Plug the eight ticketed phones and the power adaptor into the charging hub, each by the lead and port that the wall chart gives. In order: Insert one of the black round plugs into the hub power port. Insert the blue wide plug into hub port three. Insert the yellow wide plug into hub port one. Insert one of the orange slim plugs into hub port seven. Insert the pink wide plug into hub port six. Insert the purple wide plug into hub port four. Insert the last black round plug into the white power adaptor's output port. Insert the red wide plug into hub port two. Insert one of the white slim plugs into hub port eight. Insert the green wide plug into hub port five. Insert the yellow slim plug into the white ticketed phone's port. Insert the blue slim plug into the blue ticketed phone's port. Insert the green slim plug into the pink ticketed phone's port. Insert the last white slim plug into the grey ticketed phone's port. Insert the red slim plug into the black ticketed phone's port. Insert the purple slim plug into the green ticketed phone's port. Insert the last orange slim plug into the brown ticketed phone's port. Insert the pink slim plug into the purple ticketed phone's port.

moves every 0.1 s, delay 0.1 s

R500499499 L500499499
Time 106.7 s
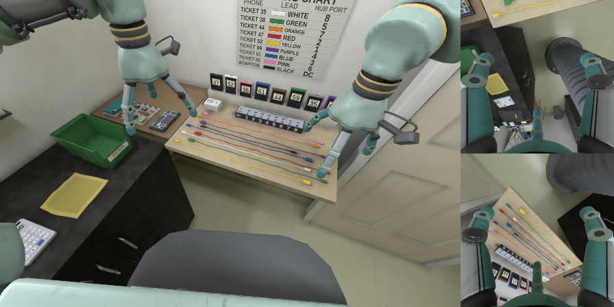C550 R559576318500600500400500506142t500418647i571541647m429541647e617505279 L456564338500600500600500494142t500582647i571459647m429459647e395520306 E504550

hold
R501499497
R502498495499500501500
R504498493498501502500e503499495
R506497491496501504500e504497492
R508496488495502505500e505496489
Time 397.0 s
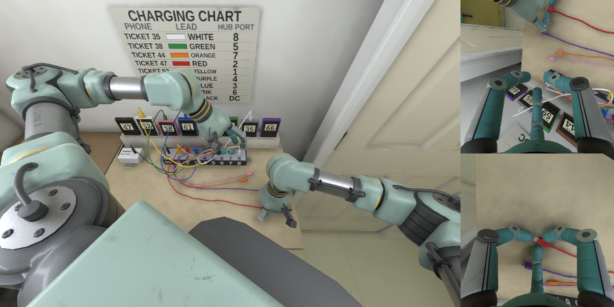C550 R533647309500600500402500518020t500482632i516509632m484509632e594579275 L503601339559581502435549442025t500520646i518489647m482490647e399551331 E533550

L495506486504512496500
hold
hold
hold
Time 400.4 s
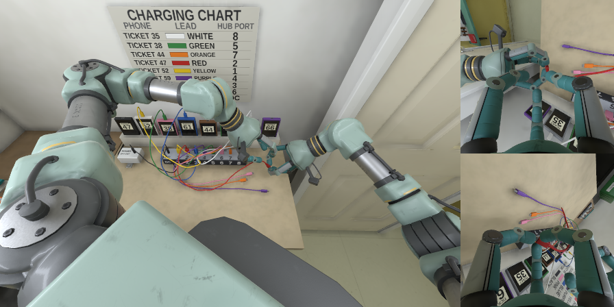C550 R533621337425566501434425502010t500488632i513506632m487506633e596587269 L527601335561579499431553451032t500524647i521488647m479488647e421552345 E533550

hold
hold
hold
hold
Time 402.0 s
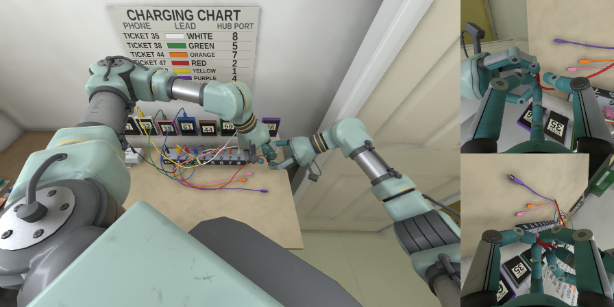C550 R532620339421561501439421501010t500488631i513506632m487506632e595588269 L529611339547588501423542451022t500521646i516491646m484491646e432552348 E533550

hold
hold
L501499498
Lm499499500
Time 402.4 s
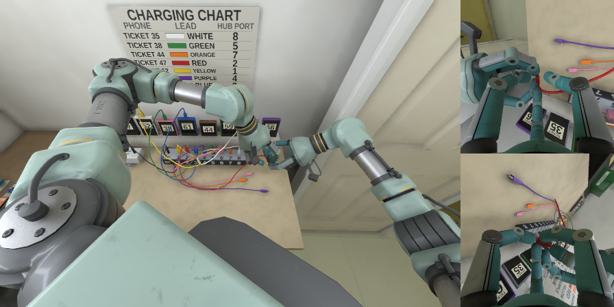C550 R533620339421561501439421501010t500488631i513506632m487506632e595588269 L529612339547588501423542451025t500521647i518490646m483490646e432553348 E533550

Lt500497500i498501500m502501500
Lt500494500i496502500m504502500
hold
Lt500494500i496503500m504502500
Lt500494500i496503500m504502500
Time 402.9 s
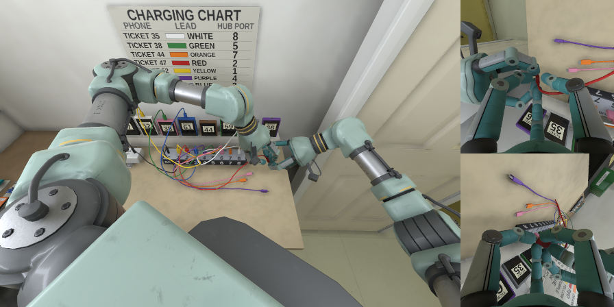C550 R533620339421561501439421501010t500488631i513506632m487506632e595588269 L529612339548588501423542451015t500515647i514492647m486492647e432553348 E533550

Lt500494500i496503500m504502500
Lt500494500i496502500m504502500
Rm506499497 Lt500499499i495502500m504503500
Lt500500499i495502500m505503500
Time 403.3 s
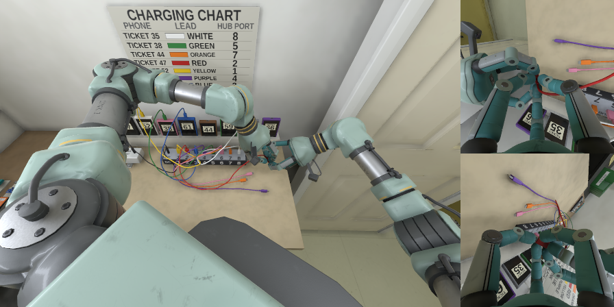C550 R533620339421561501439421501010t500488631i513505632m487506632e595588269 L529612339547588501423542451005t500510647i510494647m490494647e432553348 E533550

Li495503500m500500499
Lt500498499i498501499m502501499
Lt500493497i493504495m508505495
Li493504495
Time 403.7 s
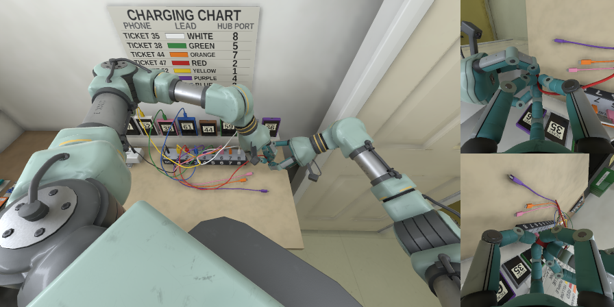C550 R533620339421561501439421501010t500488631i513505632m487506632e595588269 L529612339548588501423542451002t500510647i507496647m492495646e432553348 E533550

R500498498
Lt500493497i493505496m508504496
Li492505495m509505495
Lt500492496i490506494m510506494
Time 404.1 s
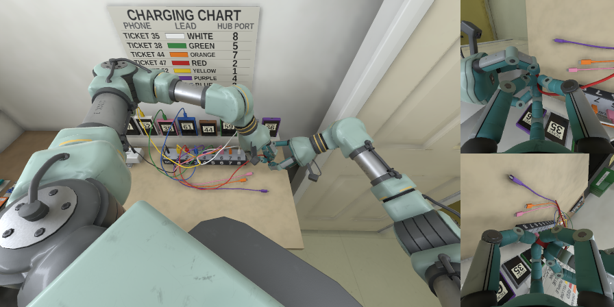C550 R533620339421561501439421501010t500488631i513505632m487505632e595588269 L529612339548588501423542451000t500509646i506496646m493496646e432553348 E533550

Lt500491495i489507493m511506493
Ri495499498m505500498
Rt500501500i498500499m502500499
Rt500499500i501500500m499500500
Rt500498500i502501500m498501500
Rt500496500i503502500m497502500
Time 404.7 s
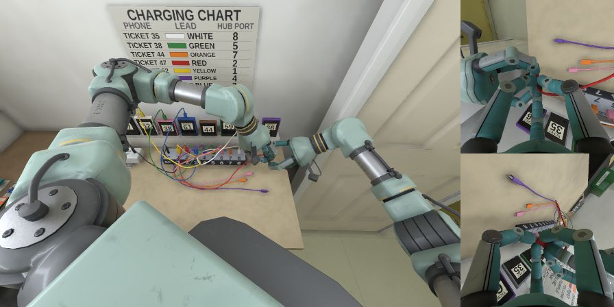C550 R533620339421561501439421501011t500488632i514505632m487505632e595588269 L529612339548588501423542451000t500508646i506496646m493496646e432553348 E533550

Rt500495500i504503500m496503500
Ri503502500
Rt500497500i502502500m498502500
Ri500502500m499502500
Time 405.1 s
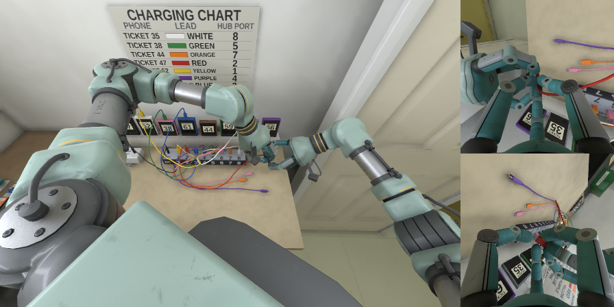C550 R532620339421561501439421501022t500482632i517508632m483508632e595588269 L529612339547588501423542451000t500508646i506496646m493496646e432553348 E533550

R503497498t500498501
R506495498
R513494498 L495495500500498501500
R519495498 L488491501499496501500
R522496498 L474483505498491502500
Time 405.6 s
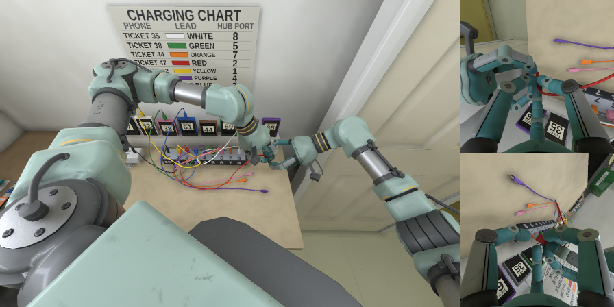C550 R535619339421561501439421501023t500480632i517510632m483510632e597587269 L528611339547588501424541450000t500508646i506496646m493496646e431552348 E533550

R520497498 L460476508497487503500
R513498497500499499500 L450470511497484504500
R506499496500500497500 L446468512497482505500t500491495m512507493
R500500495500500494500 L446467512496482505500t500489494i487508491m514508491
